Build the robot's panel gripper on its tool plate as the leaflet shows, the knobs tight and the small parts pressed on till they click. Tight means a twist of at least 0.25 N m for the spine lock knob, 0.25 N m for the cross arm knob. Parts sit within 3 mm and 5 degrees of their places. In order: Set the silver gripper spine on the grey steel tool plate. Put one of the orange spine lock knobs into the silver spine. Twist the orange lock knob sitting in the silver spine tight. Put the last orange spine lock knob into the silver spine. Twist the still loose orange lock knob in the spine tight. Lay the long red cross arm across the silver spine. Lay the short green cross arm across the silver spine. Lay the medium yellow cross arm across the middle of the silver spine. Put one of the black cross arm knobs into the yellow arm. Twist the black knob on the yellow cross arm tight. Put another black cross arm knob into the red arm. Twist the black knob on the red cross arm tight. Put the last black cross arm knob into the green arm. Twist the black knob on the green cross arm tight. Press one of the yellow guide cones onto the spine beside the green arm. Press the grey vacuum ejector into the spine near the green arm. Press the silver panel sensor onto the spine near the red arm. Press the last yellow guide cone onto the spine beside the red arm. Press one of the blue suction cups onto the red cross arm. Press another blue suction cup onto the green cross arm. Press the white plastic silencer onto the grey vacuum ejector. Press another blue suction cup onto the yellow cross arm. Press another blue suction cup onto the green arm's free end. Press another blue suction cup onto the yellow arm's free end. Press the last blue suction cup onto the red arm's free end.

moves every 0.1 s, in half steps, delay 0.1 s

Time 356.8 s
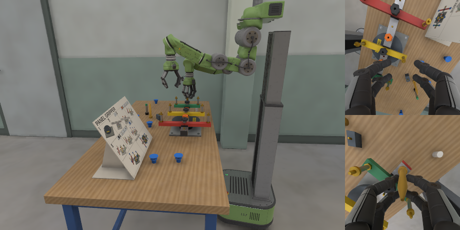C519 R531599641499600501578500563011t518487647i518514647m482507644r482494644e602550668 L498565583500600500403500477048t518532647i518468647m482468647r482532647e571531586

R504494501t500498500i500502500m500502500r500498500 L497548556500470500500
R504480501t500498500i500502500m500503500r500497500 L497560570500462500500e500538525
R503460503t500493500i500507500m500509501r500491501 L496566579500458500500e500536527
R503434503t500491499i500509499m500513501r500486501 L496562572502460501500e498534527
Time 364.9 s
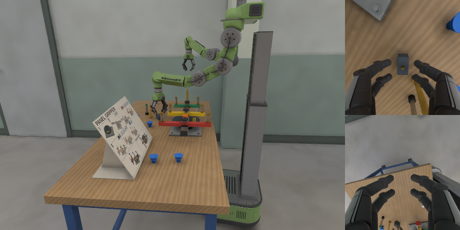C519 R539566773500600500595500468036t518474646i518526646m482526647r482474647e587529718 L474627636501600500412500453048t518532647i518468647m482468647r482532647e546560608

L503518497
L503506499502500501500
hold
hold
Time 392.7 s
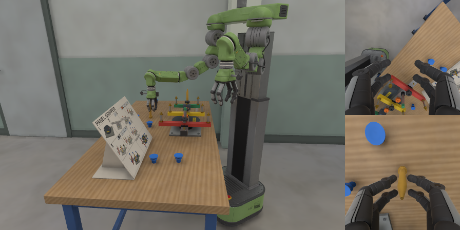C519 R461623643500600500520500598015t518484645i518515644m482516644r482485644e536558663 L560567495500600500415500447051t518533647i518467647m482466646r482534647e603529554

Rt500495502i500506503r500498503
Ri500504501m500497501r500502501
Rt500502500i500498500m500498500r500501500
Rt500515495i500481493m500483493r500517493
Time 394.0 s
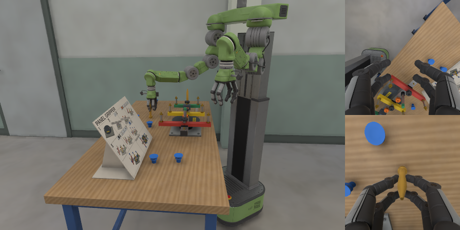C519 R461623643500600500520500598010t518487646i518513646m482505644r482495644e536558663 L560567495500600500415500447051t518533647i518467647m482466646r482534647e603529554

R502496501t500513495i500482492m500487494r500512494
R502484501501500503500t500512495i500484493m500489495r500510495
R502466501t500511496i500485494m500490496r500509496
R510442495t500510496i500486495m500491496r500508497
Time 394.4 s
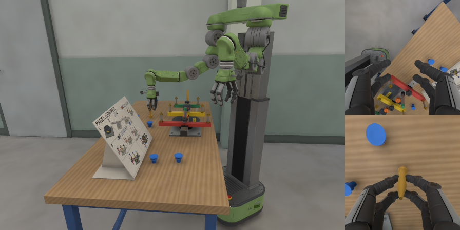C519 R461621643499600500520500598010t518487646i518513646m482505644r482494644e537558663 L560567495500600500415500447051t518533647i518467647m482466646r482534647e603529554

R520422483500504500500i500487495m500492496r500507497
R540412460501508498500t500509496i500488495m500493497r500506497
R560412437501512498500t500508497i500489496m500494498r500505498
R576420419501516498500t500507497i500490496m500495498
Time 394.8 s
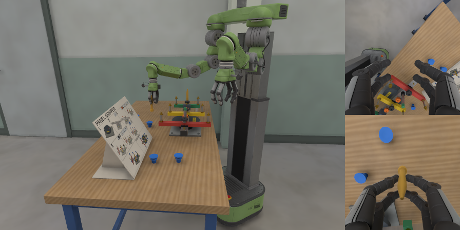C519 R467606638499600500524500597011t518487646i518513646m482506644r482494644e539555662 L560567495500600500415500447051t518533647i518467647m482466646r482534647e603529554

R584430413501518498500r500504498
R587438410501518498500t500506497i500491496m500496498
R587440408499520497500i500491497r500503499
R588442406499524497500t500506498
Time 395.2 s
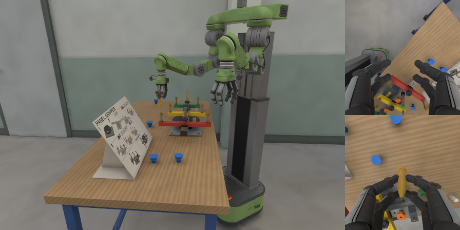C519 R483592620498600501536500593011t518486646i518513646m482506644r482493644e548551657 L560567495500600500415500447051t518533647i518467647m482466646r482534647e603529554

R586444407499528497500t500508497i500489496m500494497r500505498
R586444405501530498500t500509497i500488495m500493497r500507497
R589446404501530498500
R587448404499530497500
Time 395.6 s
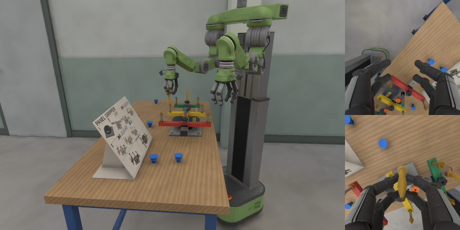C519 R503579598498600501555500583011t518487646i518513646m482506644r482493644e554544649 L560567495500600500415500447051t518533647i518467647m482466646r482534647e603529554

R584450405499530497500t500508497i500489496m500494498r500506498
R577452413499528497500t500507497i500490496m500495498r500505498
R568458423498526499500m500496498r500504498
R548470446498520499500t500506498i500491497
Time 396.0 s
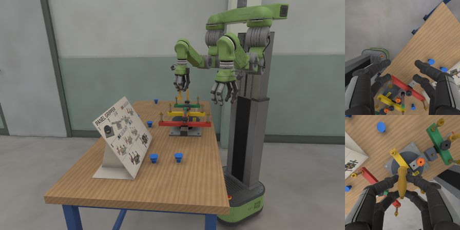C519 R518570579499600501571500570011t518486646i518513646m482506645r482493645e558535640 L560567494500600500415500447051t518533647i518467647m482466646r482534647e603529554

R529480467498512499500i500492497m500497499r500503499
R514490488499506497500
hold
Rt500506498r500503499
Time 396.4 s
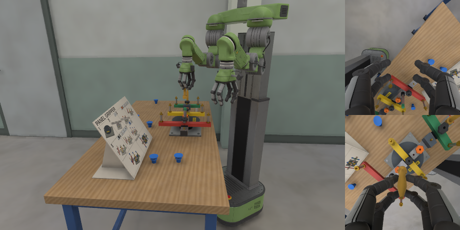C519 R522567574500600501575499566011t518486647i518514646m482506645r482493645e558532637 L560567495500600500415500447051t518533647i518467647m482466646r482534647e603529554

Rt500505498i500493498m500498499r500502499
R501498503
Ri500494498r500501499
Rm500499500 B502503499
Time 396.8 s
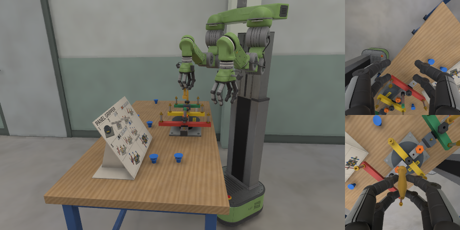C519 R522567574500600501575499566012t518486647i518514647m482506645r482493645e558532637 L560567495500600500415500447051t518533647i518467647m482466646r482534647e603529554

Rt500504499r500501500 B506510496
Rt500504498m500498499 B513522491
Rt500505498i500493497r500502499 B520533486
B526543482
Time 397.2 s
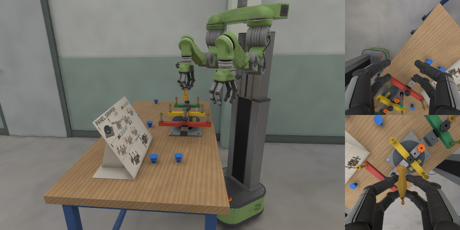C519 R520567570500600500577500564012t518486647i518514647m482506645r482492645e557532629 L556566489500600499414499449051t518533647i518467647m482466646r482534647e600529546

B530550480
Ri500492497r500503499 B533554478
Rt500506498i500491497m500496499r500504499 B534555477
B533554477
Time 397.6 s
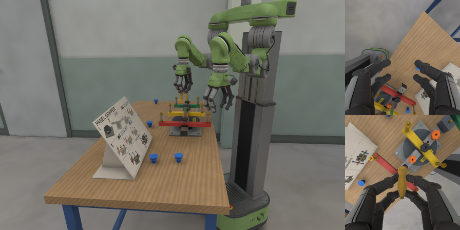C519 R514567548500600501580499560012t518486647i518514646m482506645r482493645e555532608 L545567465500600501411500454051t518533647i518467647m482466646r482534647e593529522

Rm500496498 B530549479
B526542482
Rt500505498i500493497m500498499r500503499 B520533486
Rm500499499r500502499 B514523490
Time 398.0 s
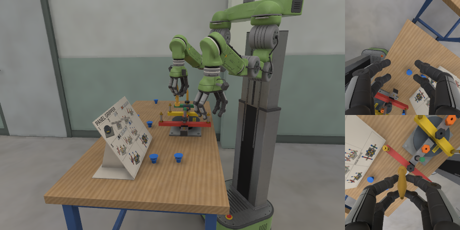C519 R508567533500600501583499555012t518486647i518514646m482506645r482493645e552532591 L534567449500600501409500459051t518533647i518467647m482466646r482534647e586529503

B507512495
Ri500494498
Ri500493498
Rt500506498i500492497m500497499r500503499
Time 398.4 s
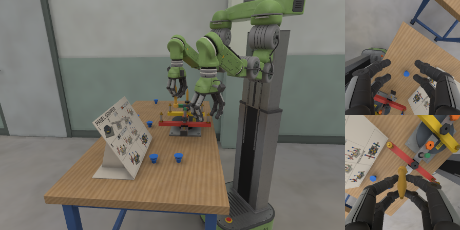C519 R507567532500600501584499554012t518486647i518514646m482507645r482493645e552532588 L533567447500600500409500460051t518533647i518467647m482466646r482534647e584528500

Rm500496499
hold
Rm500497499
hold
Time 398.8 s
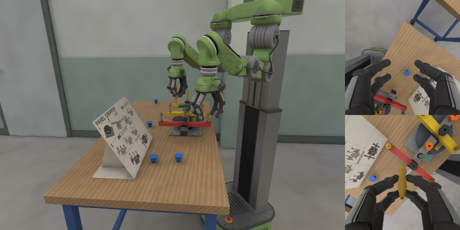C519 R507567532500600501584499555012t518486647i518514646m482506645r482493645e552532588 L533567447500600500409500460051t518533647i518467647m482466646r482534647e584529500

Rt500504498i500493497m500498499r500501499
Ri500494498m500499500
hold
R505502504t500506498i500493498m500498499r500503499
